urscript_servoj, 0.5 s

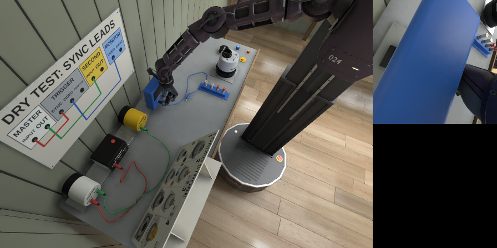R joints 37 63 -81 42 -63 52 -29, 361 -519 833, 61 6 -79, -78 20 -59, 0, tips 11 33 105, 19 50 107, 6 41 105, -8 36 47, -18 35 43. Torso joints 819. Base. Camera 784 -127 1644, -42 -26 -87, -59 81 5
servoj([0.6484, 1.0974, -1.4101, 0.7415, -1.0915, 0.9141, -0.5022])
rq_move(255)
set_thumb([0.011, 0.033, 0.105])
set_index([0.019, 0.050, 0.107])
set_middle([0.006, 0.041, 0.105])
set_ring([-0.008, 0.036, 0.047])
set_little([-0.018, 0.035, 0.043])
set_torso([0.819])
set_base([0.000, 0.000, 0.0000])

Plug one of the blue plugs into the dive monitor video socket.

servoj([0.6484, 1.1390, -1.4337, 0.8440, -1.1400, 0.8441, -0.4085])
set_thumb([0.015, 0.059, 0.093])
set_index([0.017, 0.032, 0.101])
set_middle([0.004, 0.030, 0.099])
set_ring([-0.009, 0.035, 0.047])
set_little([-0.018, 0.034, 0.043])
set_base([0.000, -0.001, -0.0013])
